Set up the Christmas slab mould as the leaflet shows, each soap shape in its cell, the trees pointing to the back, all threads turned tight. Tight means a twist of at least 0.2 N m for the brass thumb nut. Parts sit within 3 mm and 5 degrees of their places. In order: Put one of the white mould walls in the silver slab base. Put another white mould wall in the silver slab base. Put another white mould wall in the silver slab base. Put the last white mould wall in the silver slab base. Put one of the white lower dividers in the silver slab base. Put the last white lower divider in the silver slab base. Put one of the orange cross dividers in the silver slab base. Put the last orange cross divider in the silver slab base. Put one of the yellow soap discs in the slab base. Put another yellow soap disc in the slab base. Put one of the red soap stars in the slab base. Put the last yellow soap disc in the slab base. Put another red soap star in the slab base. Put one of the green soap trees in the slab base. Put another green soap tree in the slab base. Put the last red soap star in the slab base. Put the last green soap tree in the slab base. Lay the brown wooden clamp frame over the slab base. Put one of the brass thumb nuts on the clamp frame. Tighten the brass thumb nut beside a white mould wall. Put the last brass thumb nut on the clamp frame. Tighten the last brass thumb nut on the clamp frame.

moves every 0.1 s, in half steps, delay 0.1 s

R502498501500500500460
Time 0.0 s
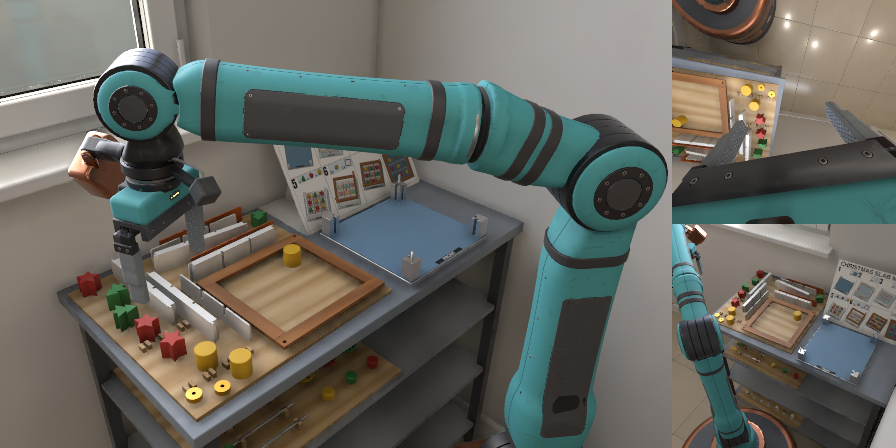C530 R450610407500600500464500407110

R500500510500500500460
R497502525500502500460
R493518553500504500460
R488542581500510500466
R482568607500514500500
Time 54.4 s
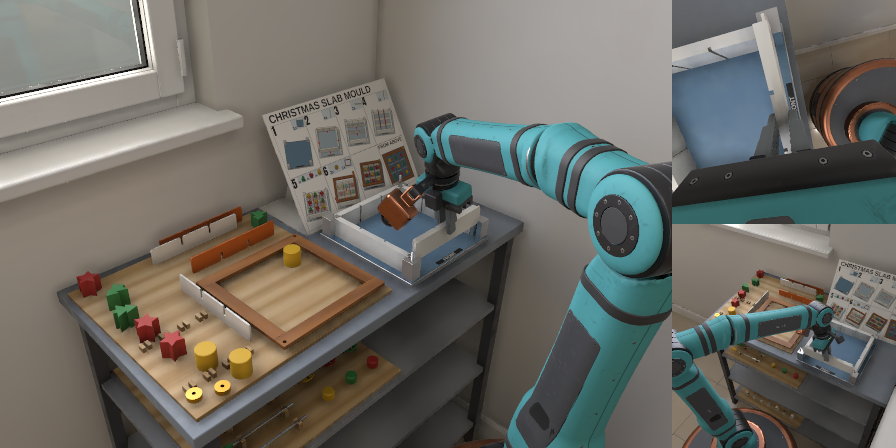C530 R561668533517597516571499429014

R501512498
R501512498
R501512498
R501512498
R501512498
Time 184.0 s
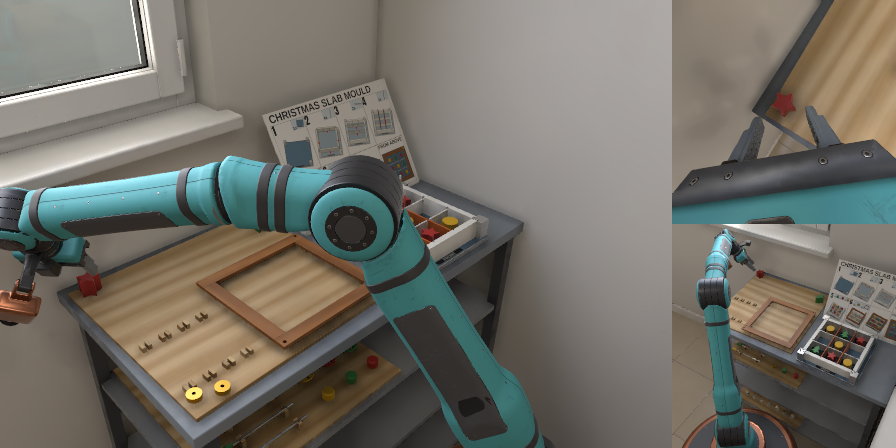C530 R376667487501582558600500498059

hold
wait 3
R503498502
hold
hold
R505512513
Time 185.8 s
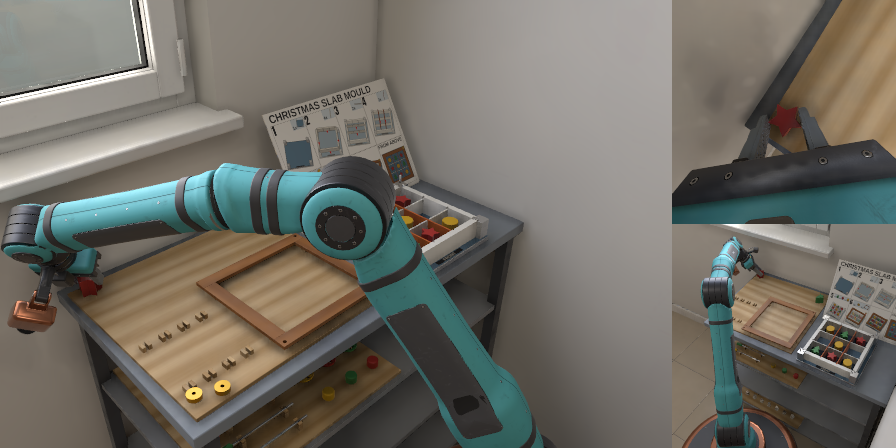C530 R376679496501582557600500498041

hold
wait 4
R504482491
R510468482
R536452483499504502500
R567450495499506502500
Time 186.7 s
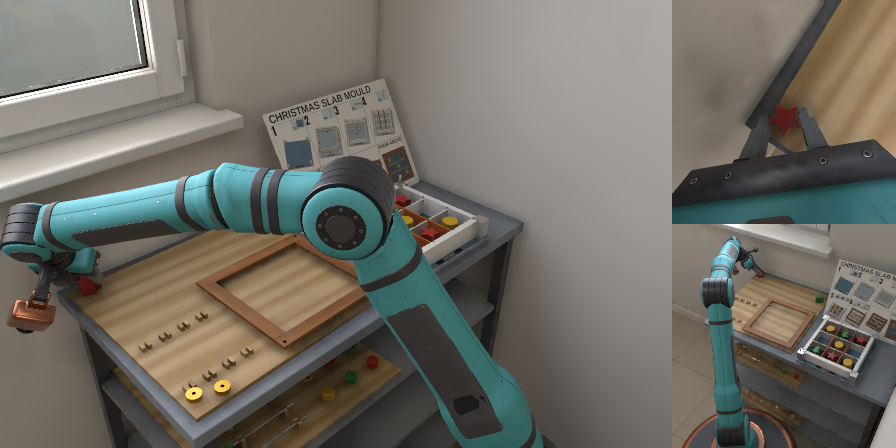C530 R376677495501582557600500498040

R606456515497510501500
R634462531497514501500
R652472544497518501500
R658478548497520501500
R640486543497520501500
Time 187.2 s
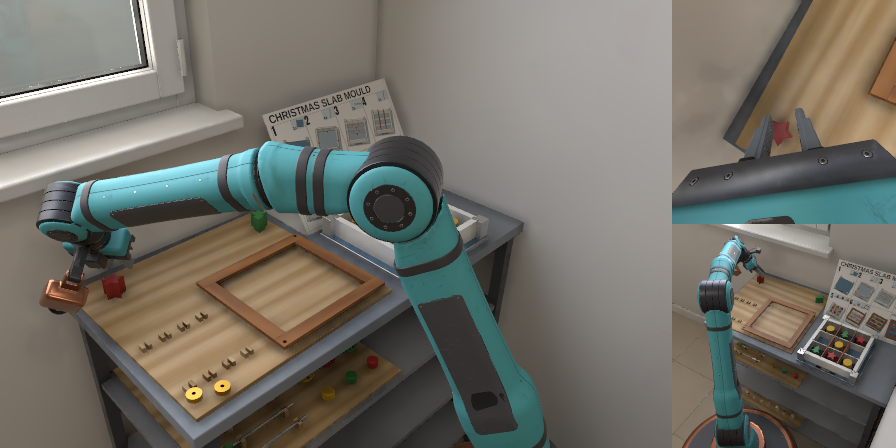C530 R397668498504583556600501491031

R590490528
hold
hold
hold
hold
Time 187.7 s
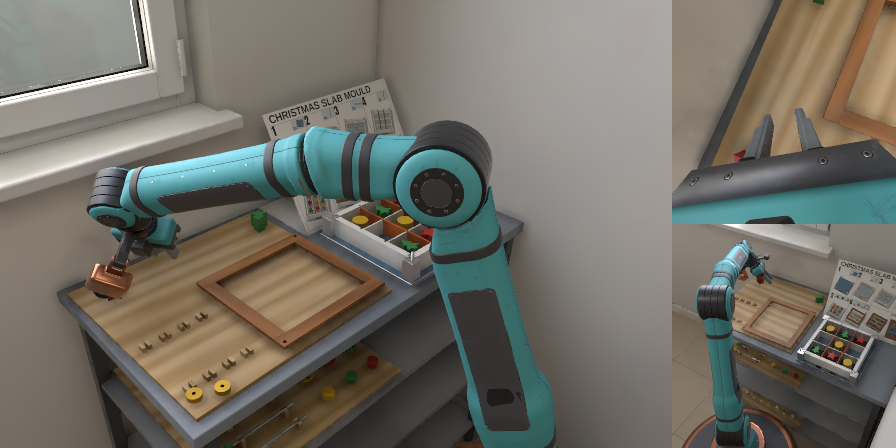C530 R415667503509583555598501483031

R485496490497498501528
R464498478490494500500
R432500458478486500500
R408500444468480500500
R397500439464476502500
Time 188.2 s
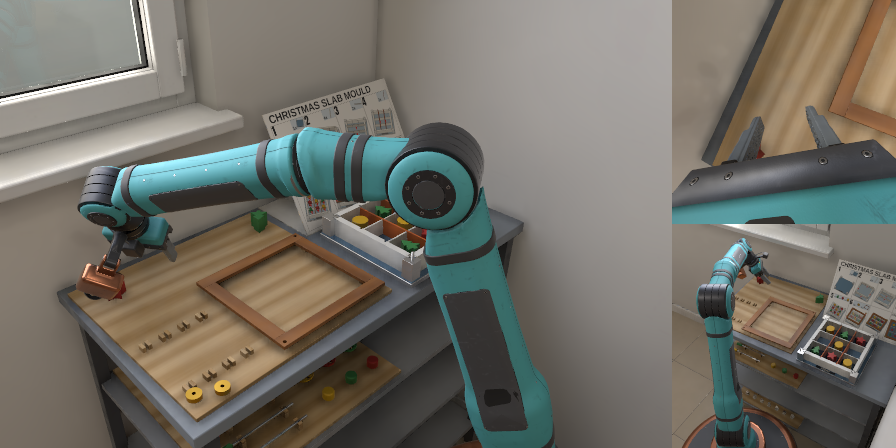C530 R410667500507586551599500485059

R402498442466478503500
R424498455476484503500
R447498468484490501500
R471498482492494502500
hold
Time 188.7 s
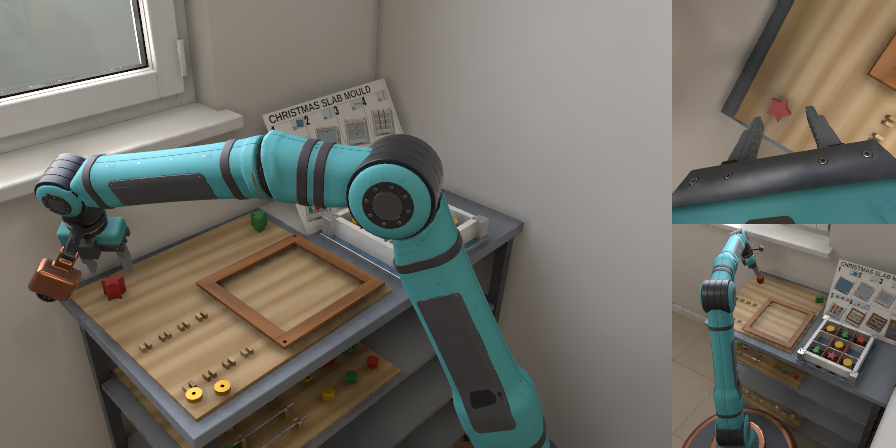C530 R391667489501595532600499499059

hold
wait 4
R501498498
hold
hold
R503514507
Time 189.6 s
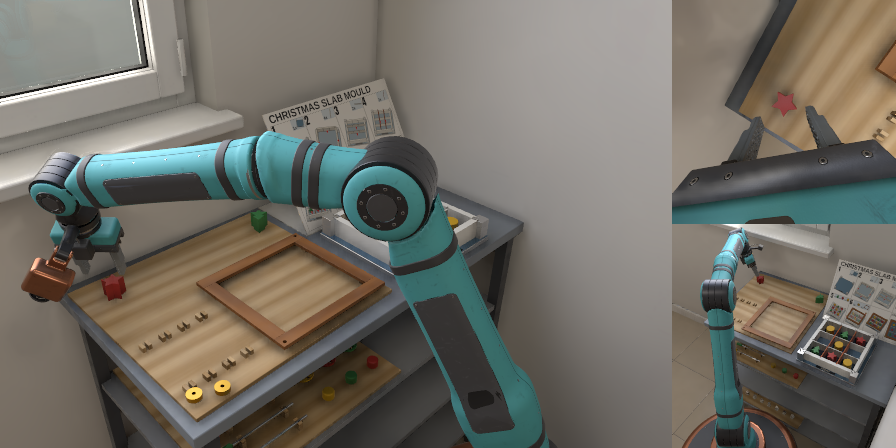C530 R389667488500595531600500501059

R503532514
R502550521
R502556521
R502548518502500501500
R503536514502500501482
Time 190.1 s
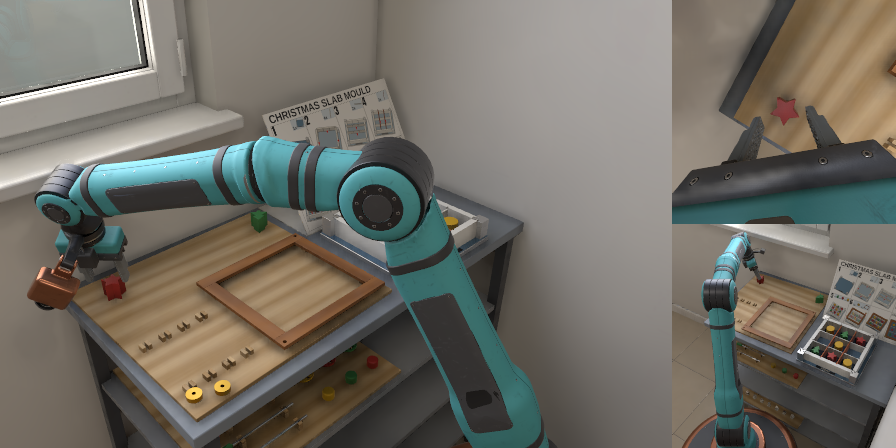C530 R389675491500595531600500501059

R502520508
R499508504
hold
hold
R501496498500500500485
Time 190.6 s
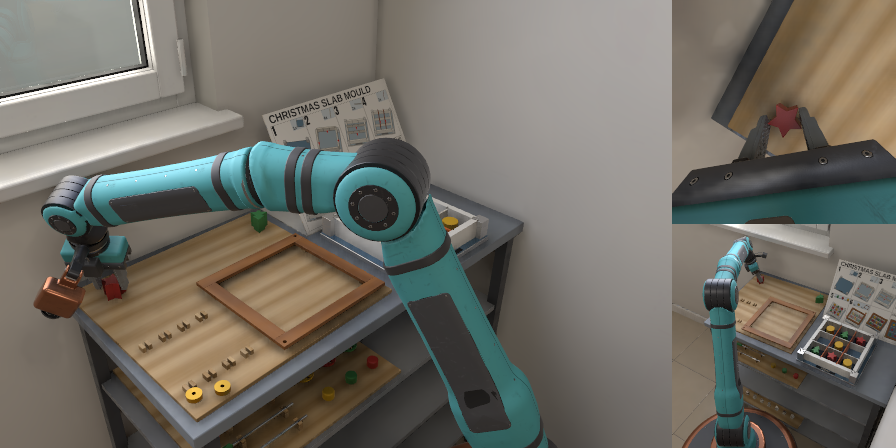C530 R389680493500595531600500501041

hold
hold
hold
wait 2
R506480499
R513462499
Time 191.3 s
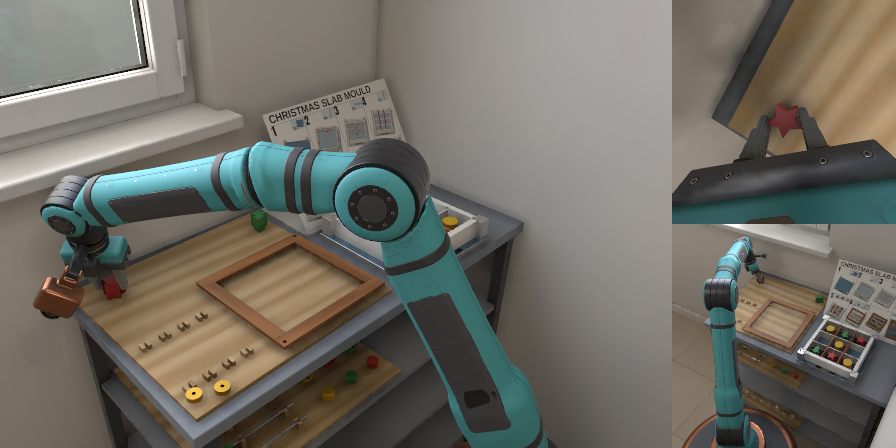C530 R389680492500595531600500501040

R540446506500504500500
R572444518500508500500
R611452533497514501500
R635462544497516501500
R651472553497520501500
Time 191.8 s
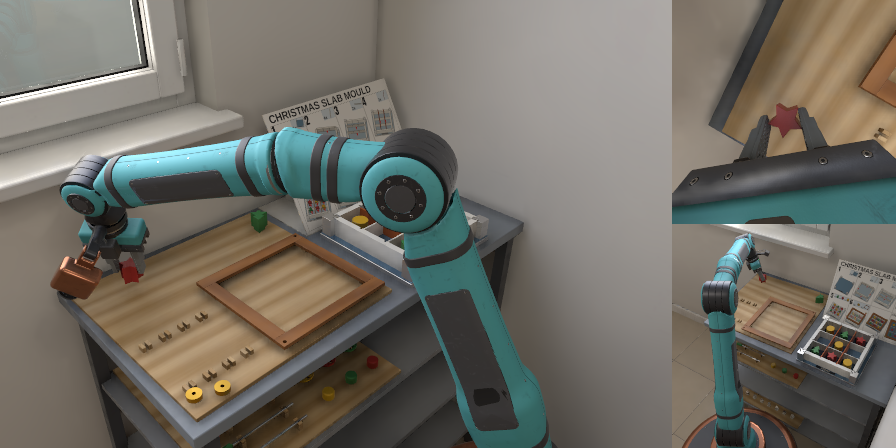C530 R401670496501595531600501496040

R655478553498522499500
R657482555498526499500
R657484555498528499500
R657484555498530499500
R657484555498530499500
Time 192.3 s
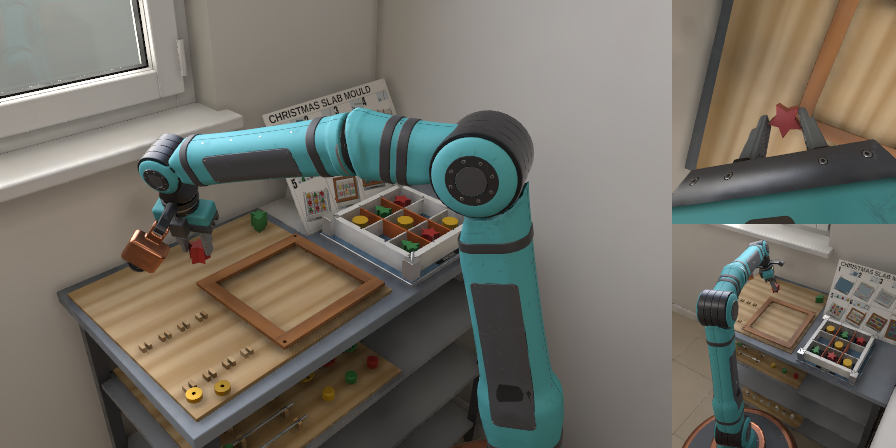C530 R434666507505596528598501478040

R657484555501530498500
R657486555501530498500
R658486553501530498500
R658486553501530498500
R657484555502530497500
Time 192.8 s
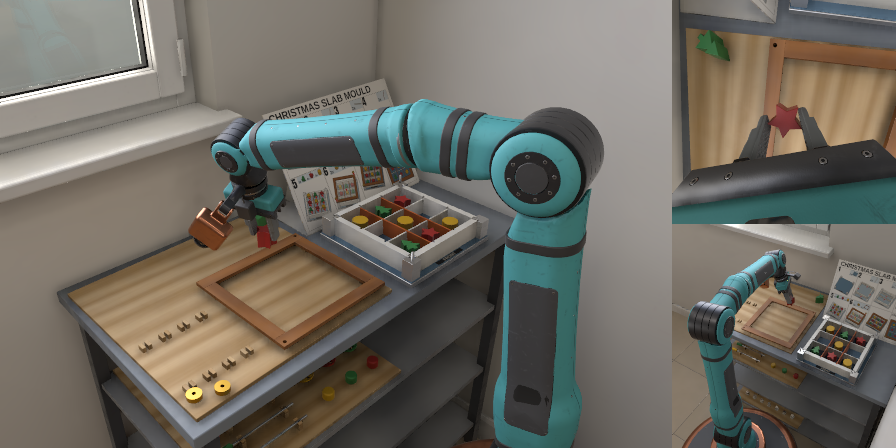C530 R467664519511596526591501458040

R657484555502528497500
R657484555502528497500
R657486555502526497500
R657490555502524497500
R652496554502522497500
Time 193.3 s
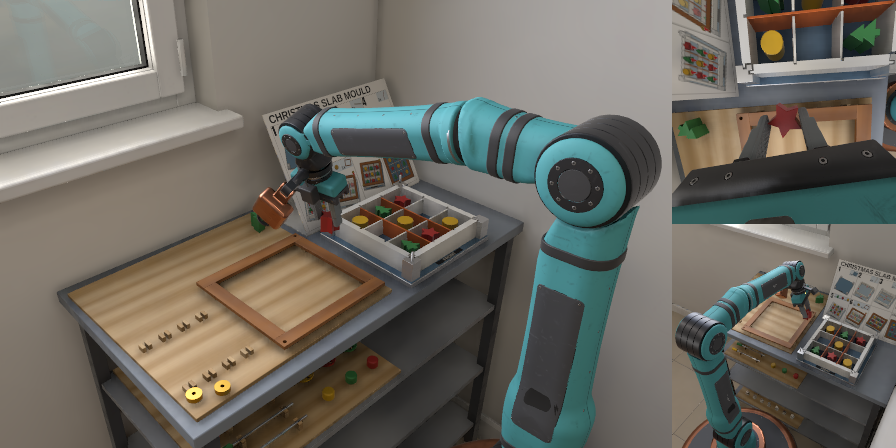C530 R500661531518595524580500440040

R640506548504518498500
R620514541503514499500
R587524528501508498500
R552526519501506498500
R526522508
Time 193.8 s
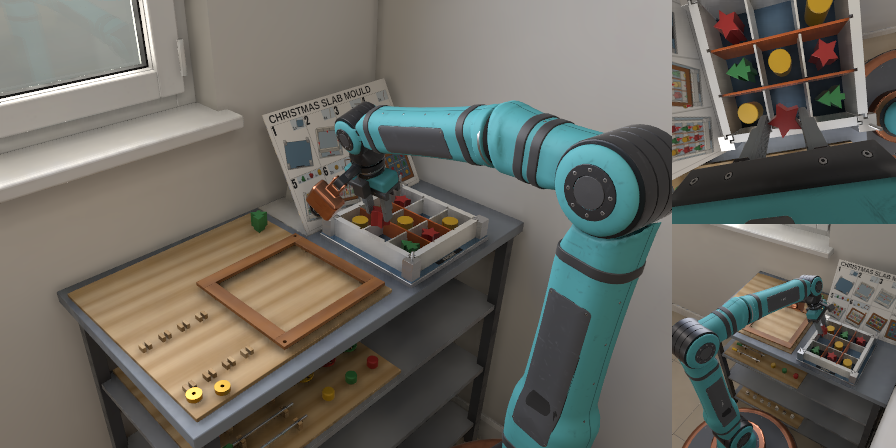C530 R526664540520595523573500432040

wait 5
R499496497
hold
hold
R499516497500498500500
R498536499
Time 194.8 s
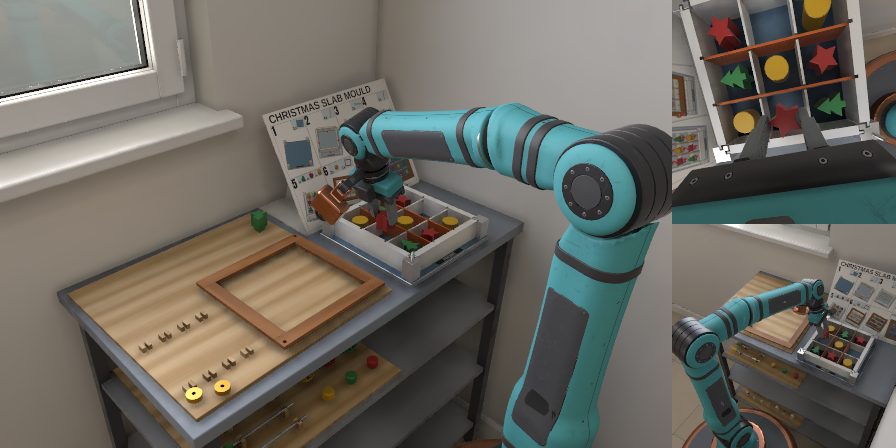C530 R528666541522595523572500431040

R498554499
R498554499
R499544497
R499532497500500500510
R501516498500500500503
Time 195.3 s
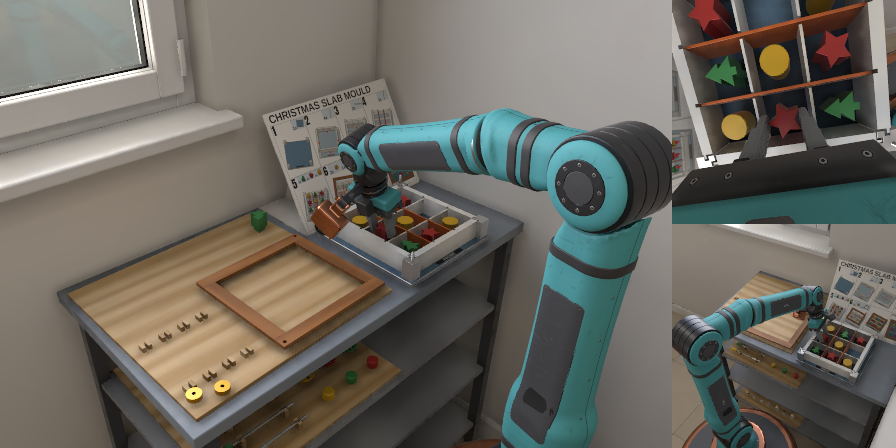C530 R527676541522595523573500432040

R501506498
hold
hold
hold
hold
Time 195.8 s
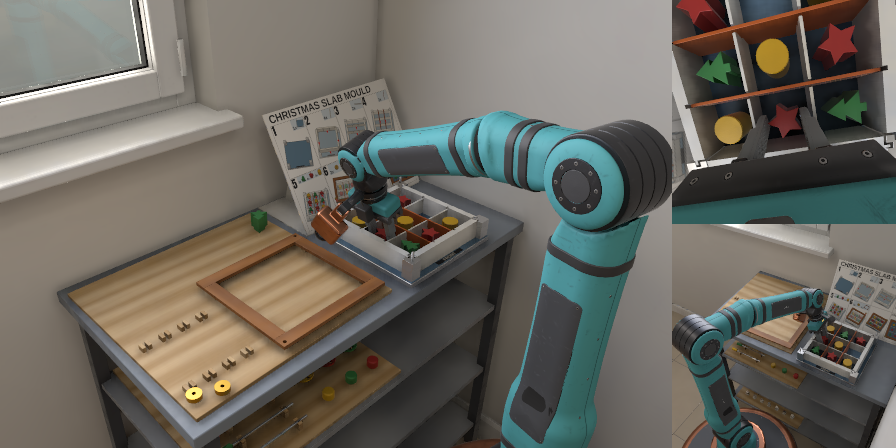C530 R527678541522595523573500432043

hold
hold
R501498498502500501484
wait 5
R501496498
R501494498
R501492498
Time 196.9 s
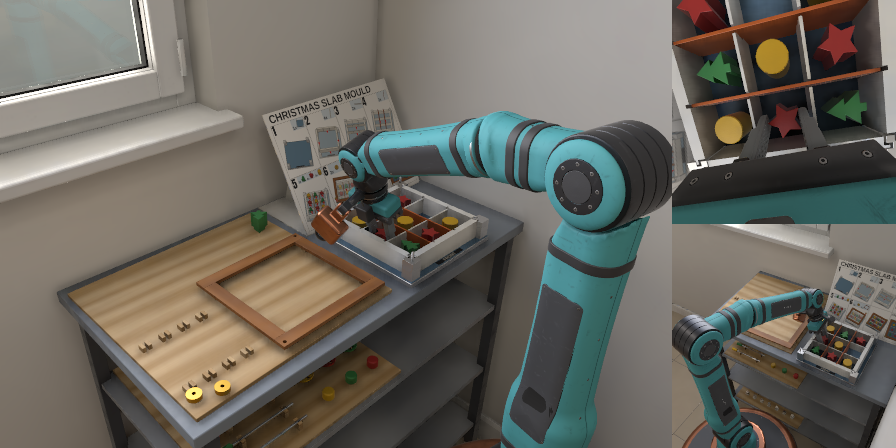C530 R527678541521595523573500432040

R503494499
R503498499
R503502499500500500510
R501502498500500500503
hold
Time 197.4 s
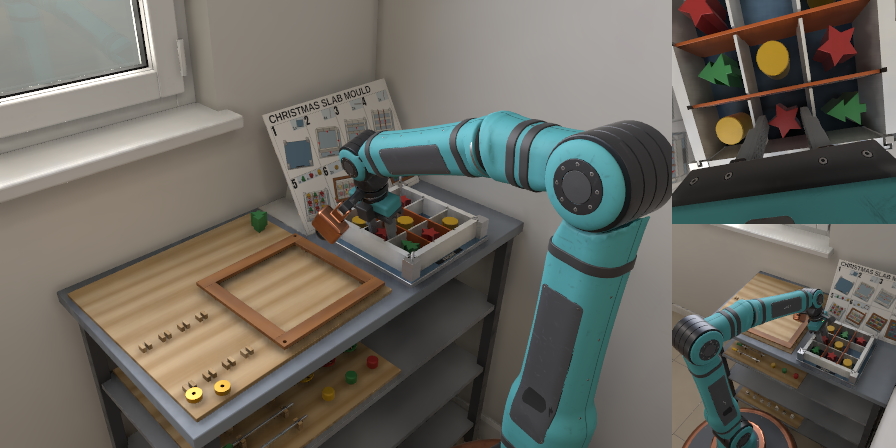C530 R527678541521595523573500432049

hold
R501498498
hold
hold
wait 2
R501478498
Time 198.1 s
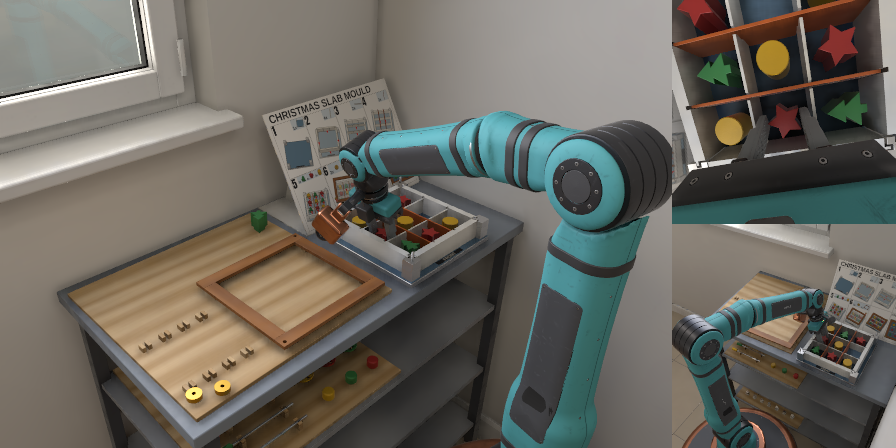C530 R527678541521595523573500432043

R501458498
R501436498
R498428496
R481430489500496500500
R458440481502488501506
